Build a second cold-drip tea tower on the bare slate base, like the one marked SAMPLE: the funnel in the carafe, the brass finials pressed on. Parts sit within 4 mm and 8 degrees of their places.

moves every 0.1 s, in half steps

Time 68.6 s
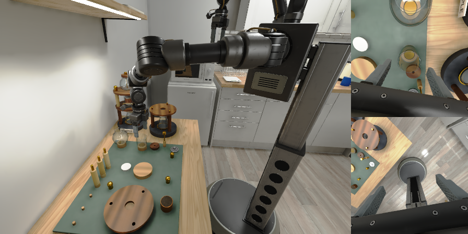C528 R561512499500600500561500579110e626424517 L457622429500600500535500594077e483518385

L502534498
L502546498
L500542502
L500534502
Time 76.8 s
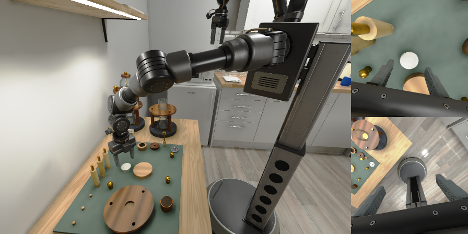C528 R560512499500600500561500579110e625424518 L445638390500600500570500571066e486527369

hold
hold
L502514500
L502526500
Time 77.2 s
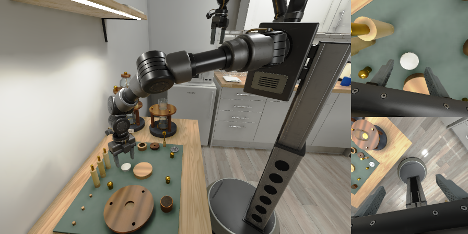C528 R560512499500600500561500579110e625424518 L445639390500600500570500572066e486527369

L502534500
L500532502
L500528500
L500520500500500500477
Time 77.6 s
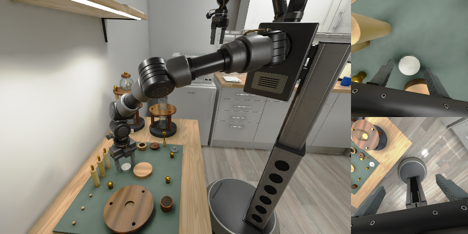C528 R560512499500600500561500579110e625424518 L445645390500600500570500572066e487532372

L500512500
hold
hold
L502500500
hold
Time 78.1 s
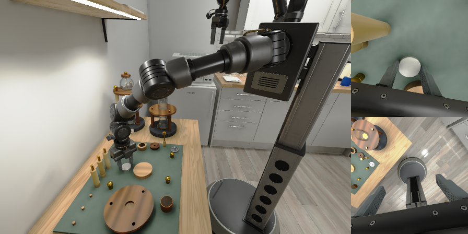C528 R560512499500600500561500579110e625424518 L445647390500600500570500571047e487534373

L500496500500500500496
L500478500
L500452502
L501418508
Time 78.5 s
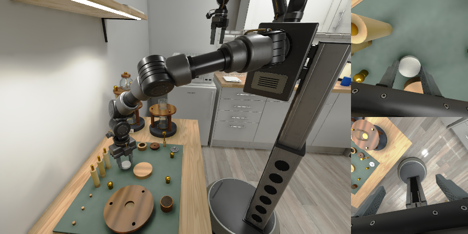C528 R560512499500600500561500579110e625424518 L445641390500600500570500571046e486530371

L505398518
L509390539500500500500
L515398561
L518410579
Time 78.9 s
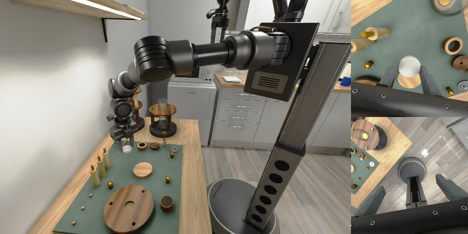C528 R561512499500600500561500579110e625424518 L447622398500600500570500572046e486518366

L521418591
L526428598
L530434602
L534440604
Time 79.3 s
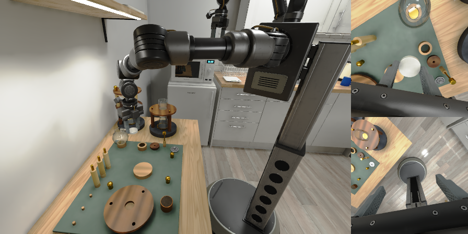C528 R560512499500600500561500579110e625424518 L451608417500600500570500571046e484511372

L536444603
L538448605
L541448607
L542450605
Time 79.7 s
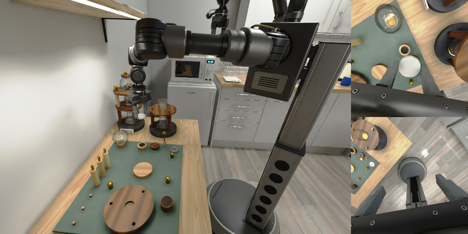C528 R560512499500600500561500579110e625424518 L459598437500600500570500572046e482506384

L544452605e500470578
L546454605e505458584
L550458604e511454591
L554466604
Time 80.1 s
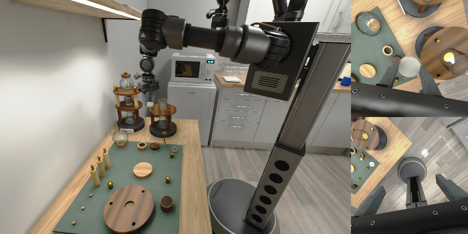C528 R560512499500600500561500579110e625423518 L468589457500600500570500571046e483499401

L560476602
L566486599e519488585
L567500591e523488584
L556506572e521490569
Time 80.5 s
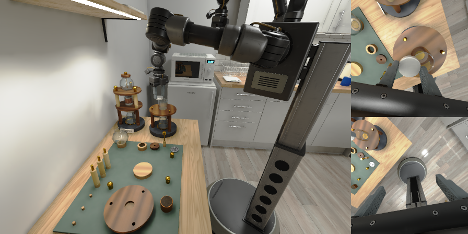C528 R560512499500600500561500579110e625424518 L480588476500600500570500571046e487496417

L540508549
L522504524
hold
L502500500
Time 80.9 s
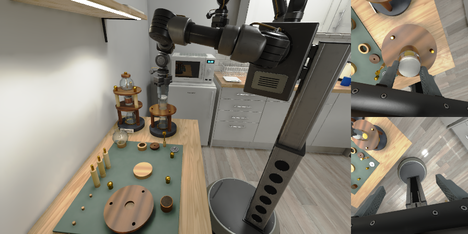C528 R561512499500600500561500579110e625424518 L484588480500600500570500571046e489496424

hold
hold
L500508500
L500518500
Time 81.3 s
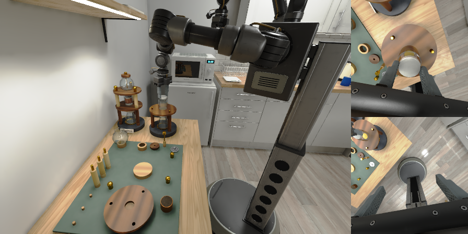C528 R561512499500600500561500579110e625424518 L484589480500600500570500572046e489496424

L500522498
L500518500
L498514500
L500512500
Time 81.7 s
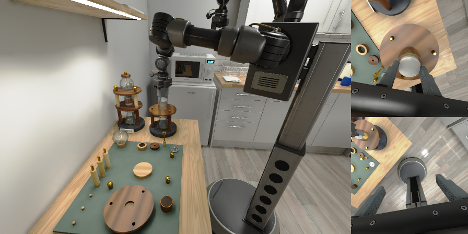C528 R560512499500600500561500579110e625424518 L483593480500600500570500571046e489499425

L500508500
hold
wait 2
L500498500500500500514
hold
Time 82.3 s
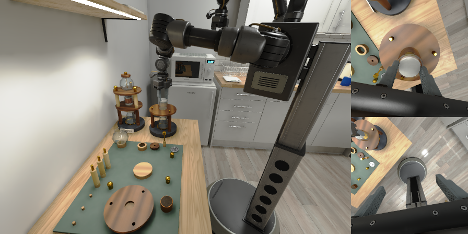C528 R560512499500600500561500579110e625424518 L483594480500600500570500571046e489499425

hold
L502496500
L500480494
L499460484500498500500
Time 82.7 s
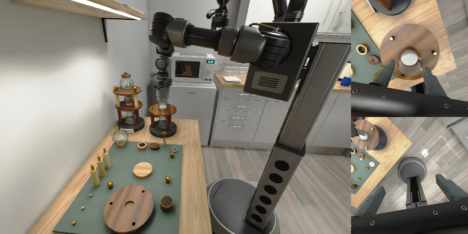C528 R560512499500600500561500579110e625424518 L483591480500600500570500572060e489499424

L495448460500494500500
L493448434500488500506
L491462406500482500500
L491480390500478500500
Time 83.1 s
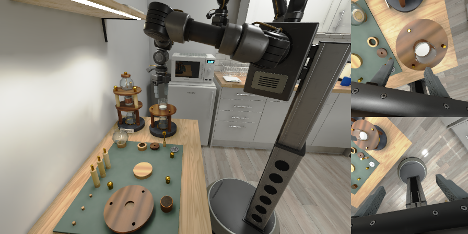C528 R561512499500600500561500579110e625424518 L482583466500600500563500577066e486493412

L495502382500474500500
L499518382500474500500e489506391
L503532385500474498500e493520392
L505542389500474498500e498526396
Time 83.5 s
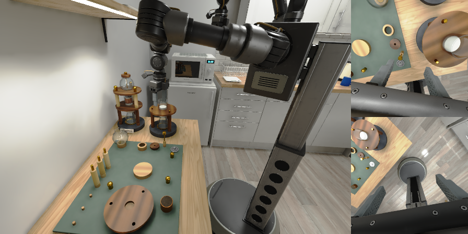C528 R560512499500600500561500579110e625424518 L482586444500600501549500587066e483494390

L508550393500474500500
L510556393498474500500
L510560395498474500500
L512562397500472500500
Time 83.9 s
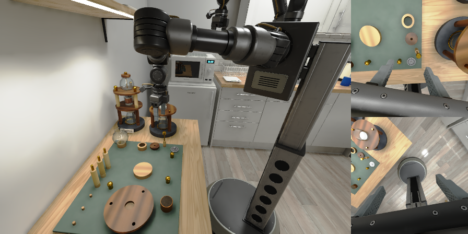C528 R560512499500600500561500579110e625424518 L484597424500600500533500594066e485501372

L512564401500472500500
L514564401500474500500
L514564399500474500500
L514562399500474500500
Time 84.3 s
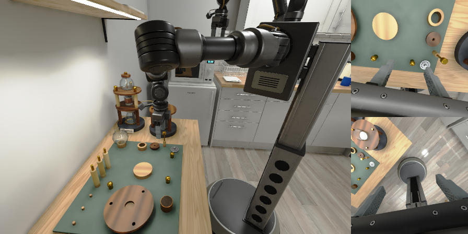C528 R560512499500600500561500579110e625424518 L486608407500600500518500598066e490509354

L516560398500474500500
L516560398500474500500
L516556396500474500500
L516554392500474500500
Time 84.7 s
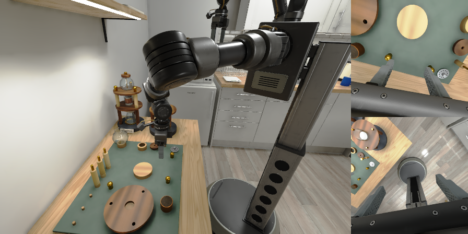C528 R560512499500600500561500579110e625424518 L489621385500600500499500600066e498515339

L515548390500474500500
L515546390500474500500
L517540390500474500500
L519536388500474500500
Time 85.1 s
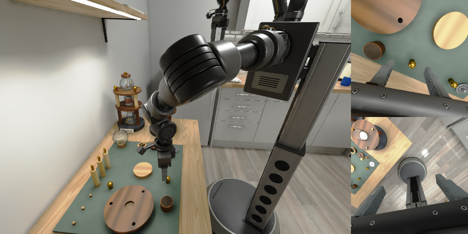C528 R560512499500600500561500579110e625424518 L493630364500600500481500598066e509516326

L519530388500476502500
L520526394500482502500
L517518414500490500500
L515512439
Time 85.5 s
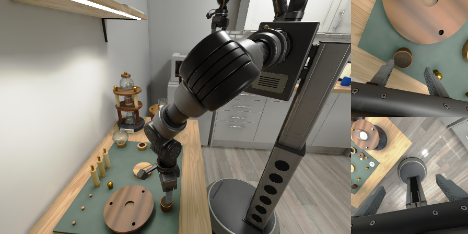C528 R561512499500600500561500579110e625424518 L496634345500600500471500596066e519515317

L507506467
hold
hold
hold
hold
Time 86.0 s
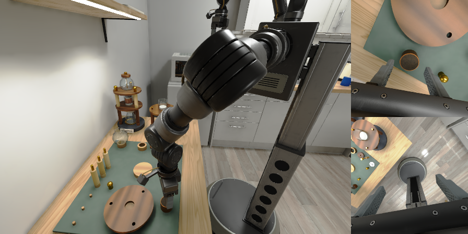C528 R560512499500600500561500579110e625424518 L497635343500600500471500596066e520514315

hold
L500510500
L500520500
L500526500
L500526500
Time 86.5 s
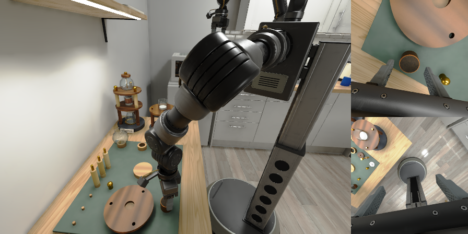C528 R561512499500600500561500579110e625424518 L497638343500600500471500596066e518515317

L500522500
L500516500500500500477
L502508502
L502504502
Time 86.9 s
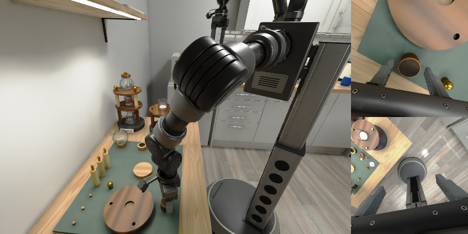C528 R560512499500600500561500579110e625424518 L497641342500600500471500596066e516517319

hold
hold
hold
L500498500500500500496
L500482502
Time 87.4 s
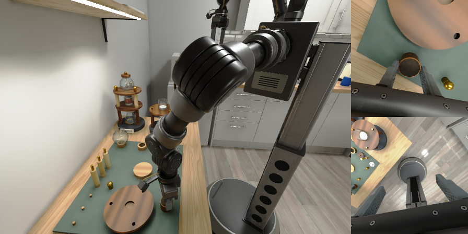C528 R560512499500600500561500579110e625424518 L497641343500600500471500596046e516517320

L503462510
L509442537
L515436567
L514438595500502500500
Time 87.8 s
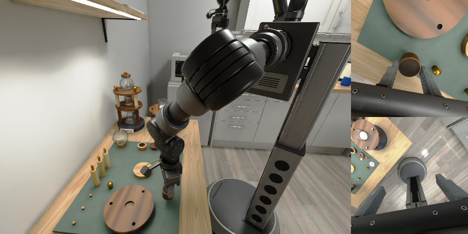C528 R561512498500600500561500579110e625424518 L499631351500600500471500596046e520514316

L509450608500504500500
L501458614500506500500
L497464615
L493466615500504500500e437520565
